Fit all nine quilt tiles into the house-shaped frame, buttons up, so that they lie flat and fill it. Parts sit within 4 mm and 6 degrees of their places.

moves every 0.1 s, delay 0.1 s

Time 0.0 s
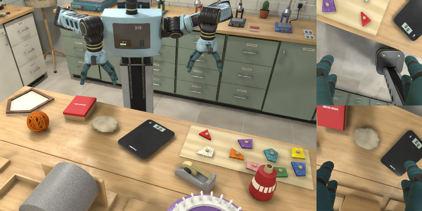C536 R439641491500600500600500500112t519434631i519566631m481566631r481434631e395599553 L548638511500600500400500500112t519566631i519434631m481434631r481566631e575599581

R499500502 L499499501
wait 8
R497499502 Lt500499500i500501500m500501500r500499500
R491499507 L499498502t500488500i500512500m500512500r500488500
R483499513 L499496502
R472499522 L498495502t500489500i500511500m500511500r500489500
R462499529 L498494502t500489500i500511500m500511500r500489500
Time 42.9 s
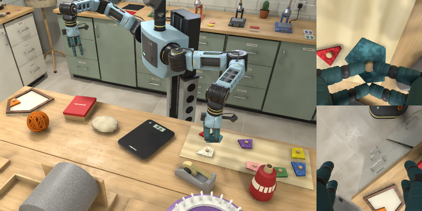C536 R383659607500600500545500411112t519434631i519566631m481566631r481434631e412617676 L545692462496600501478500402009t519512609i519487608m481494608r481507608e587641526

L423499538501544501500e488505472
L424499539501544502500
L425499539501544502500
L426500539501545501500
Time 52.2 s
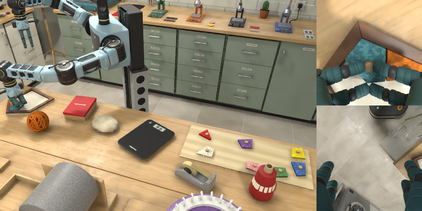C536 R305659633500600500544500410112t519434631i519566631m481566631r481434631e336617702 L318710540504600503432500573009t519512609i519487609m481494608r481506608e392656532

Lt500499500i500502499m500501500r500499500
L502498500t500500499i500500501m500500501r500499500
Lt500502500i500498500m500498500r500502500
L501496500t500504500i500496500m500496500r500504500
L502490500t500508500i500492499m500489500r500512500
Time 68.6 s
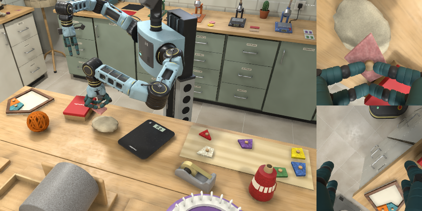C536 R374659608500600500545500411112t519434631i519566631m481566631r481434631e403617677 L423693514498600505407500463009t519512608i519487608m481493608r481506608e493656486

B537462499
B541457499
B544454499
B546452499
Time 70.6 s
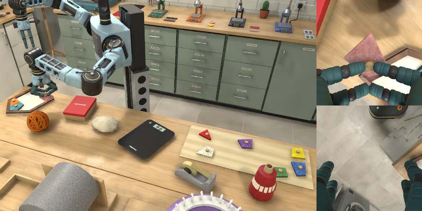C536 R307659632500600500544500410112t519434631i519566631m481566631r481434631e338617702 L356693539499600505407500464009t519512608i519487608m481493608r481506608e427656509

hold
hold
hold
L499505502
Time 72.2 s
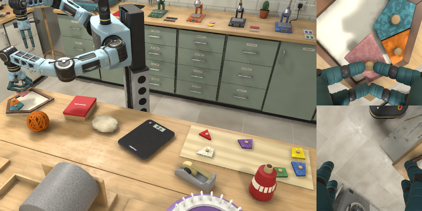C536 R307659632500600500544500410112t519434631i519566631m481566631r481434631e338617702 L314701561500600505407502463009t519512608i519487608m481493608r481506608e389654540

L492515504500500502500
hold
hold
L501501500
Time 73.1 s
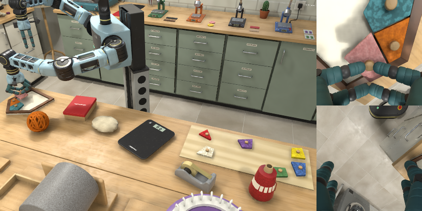C536 R307659632500600500544500410112t519434631i519566631m481566631r481434631e338617702 L312705562498600505407500463009t519512608i519487608m481493608r481506608e388656542

L503504499
L503507499
L503510500
L502512500
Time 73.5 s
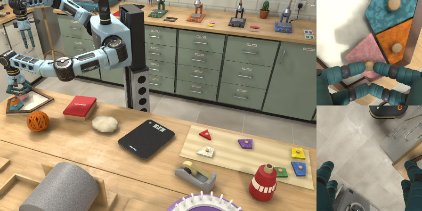C536 R307659632500600500544500410112t519434631i519566631m481566631r481434631e338617702 L312707562498600505407500462009t519512608i519487608m481493608r481506608e388657541

L501510499
L501506499
L500503498
L500501498
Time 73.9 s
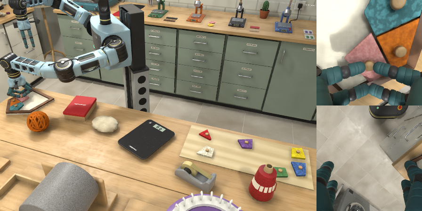C536 R307659632500600500544500410112t519434631i519566631m481566631r481434631e338617702 L312710561498600505407500462009t519512608i519487608m481493608r481506608e388658542

L500501499
L501502499
hold
hold
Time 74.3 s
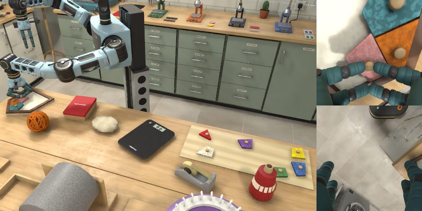C536 R307659632500600500544500410112t519434631i519566631m481566631r481434631e338617702 L312710561498600505407500462009t519512608i519487608m481493608r481506608e388658542

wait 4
L502500499
hold
hold
Lt500499500i500502499m500501499r500499499
L502499500t500500501i500500501m500499500r500500499
L502498500t500502500i500498500m500498500r500502500
L502496500t500505500i500496500m500496500r500504500
L502490499t500508499i500492499m500489500r500512500
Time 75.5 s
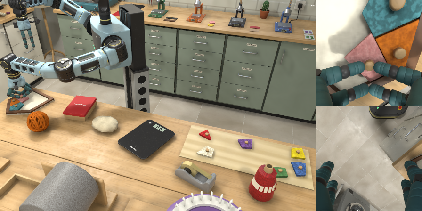C536 R307659632500600500544500410112t519434631i519566631m481566631r481434631e338617702 L312710561498600505407500462013t518515609i519485609m481491608r481508608e388658542

L504482499t500507500i500493500m500490501r500511501
L514473497500498500500t500502500i500497500m500492501
L529469494500495500500r500504501
L551474489500492500500
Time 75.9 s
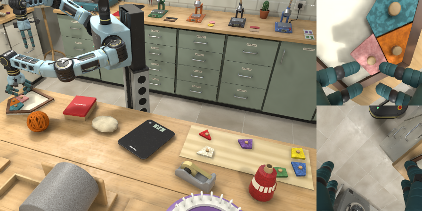C536 R307659633500600500544500410112t519434631i519566631m481566631r481434631e338617702 L315703560498600504408500460024t518520609i519480609m481482609r481518609e390656537

L570481484501489500500
L583489479501487499500m500499500
L587493475501487499500
L587496470500487498500
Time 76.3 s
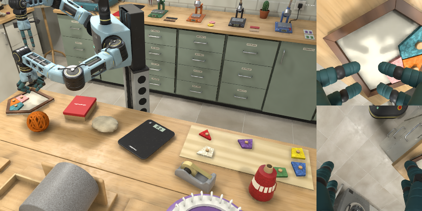C536 R308659632500600500544500410112t519434631i519566631m481566631r481434631e338617702 L339698554495600504414498448023t518519609i519480609m481481609r481519609e409658518

L585496466501487498500
L583497461501486498500
L581498457501486498500
L580498453500486497500
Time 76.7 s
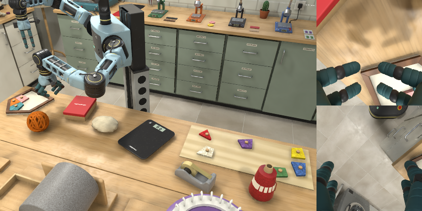C536 R308659632500600500544500410112t519434631i519566631m481566631r481434631e338617702 L366697541494600504423498436023t518519609i519480609m481480609r481519609e437657507

L579498451500487497500
L578498450500487498500
L577499450501487498500
L577499450501487498500
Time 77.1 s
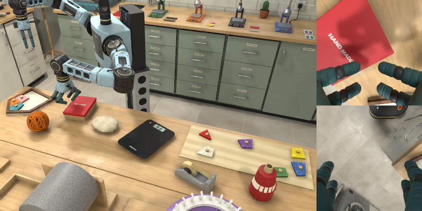C536 R308659632500600500544500410112t519434631i519566631m481566631r481434631e338617701 L392696525495600503434499425023t518519609i519480609m481480609r481519609e470648509

L578499450500487498500e577465544
L578499451500486499500e568471550
L578498452499486499500e558477552
L580499454500486499500e545482550
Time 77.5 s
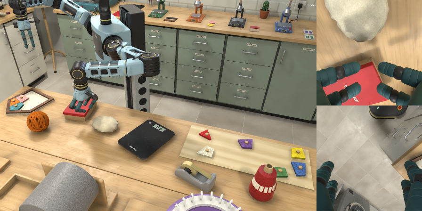C536 R308659632500600500544500410112t519434631i519566631m481566631r481434631e338617701 L417696508495600503446500416023t518519609i519480609m481480609r481519609e494637525

L581500455500486499500e537485548
L582501457500486499500e529490543
L583501459499486499500e523492539
L585501462499486499500e518497533
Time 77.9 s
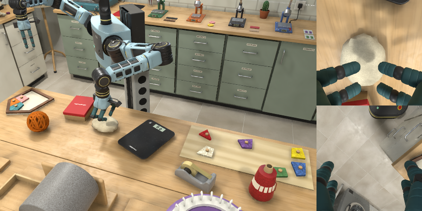C536 R308659632500600500544500410112t519434631i519566631m481566631r481434631e338617701 L444697493494600503460501408023t518519609i519480609m481480609r481519609e506634540

L586501465499486499500
L588502469499486499500
L589502472499486499500
L590502477499486499500e506503513
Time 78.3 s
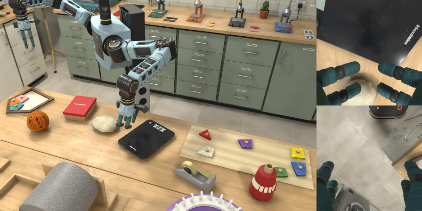C536 R308659632500600500544500410112t519434631i519566631m481566631r481434631e338617701 L472697482494600502475500403023t518519609i519480609m481480609r481519609e510633549

L591502481499487499500e505505510
L592502487499487498500e504506506
L592503491499487498500e503508503
L593503498500486498500
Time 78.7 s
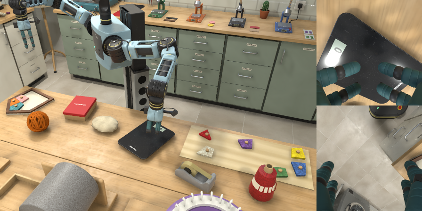C536 R308659632500600500544500410112t519434631i519566631m481566631r481434631e338617701 L502698476493600501490500400023t518519609i519480609m481480609r481519609e511635552

L591503504500487499500
L586503511499488499500
L578503516499489498500
L566503518499491498500
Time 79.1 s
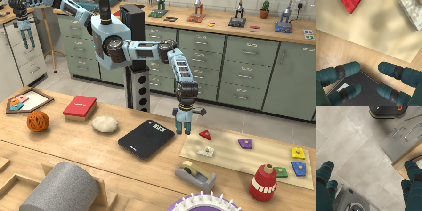C536 R308659632500600500544500410112t519434631i519566631m481566631r481434631e338617701 L531700478493600500505500400023t518519609i519480609m481480609r481519609e511638551

L552504518500493498500
L535505514
L520507509
L509505505
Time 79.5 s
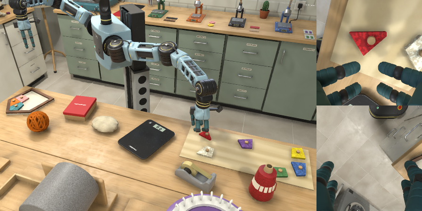C536 R308659632500600500544500410112t519434631i519566631m481566631r481434631e338617701 L545701483494600500511500401023t518519609i519480609m481480609r481519609e511640550

L504502502
hold
hold
hold
hold
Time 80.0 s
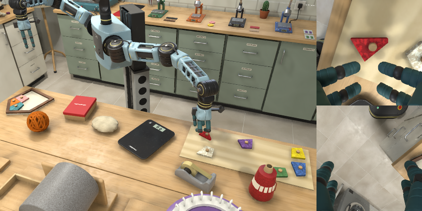C536 R308659632500600500544500410112t519434631i519566631m481566631r481434631e338617701 L546702483495600500511500401023t518519609i519480609m481480609r481519609e511641550

hold
L499499502
L498499502
hold
L499499502
hold
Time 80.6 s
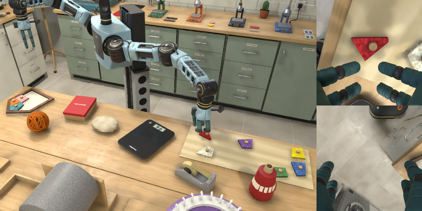C536 R308659632500600500544500410112t519434631i519566631m481566631r481434631e338617701 L545702483495600500511500401023t518519609i519480609m481480609r481519609e512640550

hold
hold
B497503500
B491508500
B483515500
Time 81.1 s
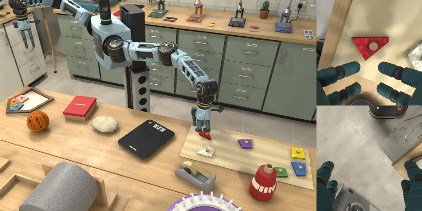C536 R308660632500600500544500410112t519434631i519566631m481566631r481434631e340617701 L546702483495600500511500401023t518519609i519480609m481480609r481519609e514640550

B476522501
B470528501
B465533501
B460537501
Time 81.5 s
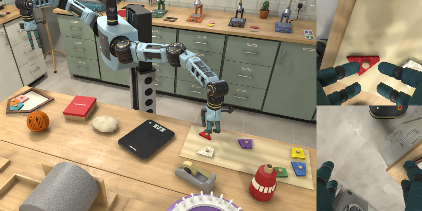C536 R323659628500600500544500410112t519434631i519566631m481566631r481434631e355617696 L561702480495600500511500401023t518519609i519480609m481480609r481519609e530640545

B455541501
B451544501
B449547501
B448548501
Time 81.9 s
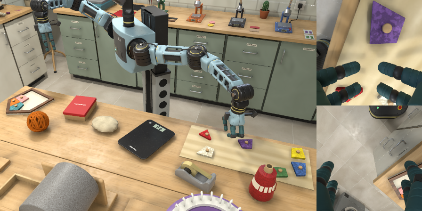C536 R348659620500600500545500411112t519434631i519566631m481566631r481434631e381617688 L586702473495600500511500401023t518519609i519480609m481480609r481519609e556640538

B448548501
B449547501
B451545501
B454542501
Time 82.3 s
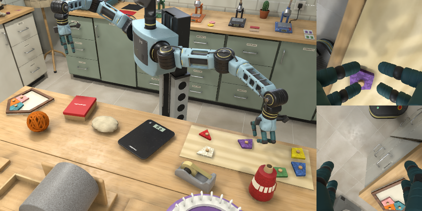C536 R377659611500600500545500411112t519434631i519566631m481566631r481434631e409617680 L616702464495600500512500401023t518519609i519480609m481480609r481519609e585640530

B458539501
B463535501
B468529501
B474523501
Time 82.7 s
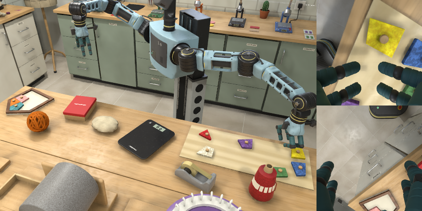C536 R400659604500600500545500411112t519434631i519566631m481566631r481434631e431617673 L639702458494600500512500401023t518519609i519480609m481480609r481519609e606640525

B481518500
B488512500
hold
hold
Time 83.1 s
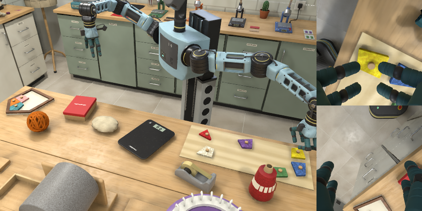C536 R410659602500600500545500411112t519434631i519566631m481566631r481434631e438617671 L649702456494600500512500401023t518519609i519480609m481480609r481519609e614640523

hold
hold
hold
hold
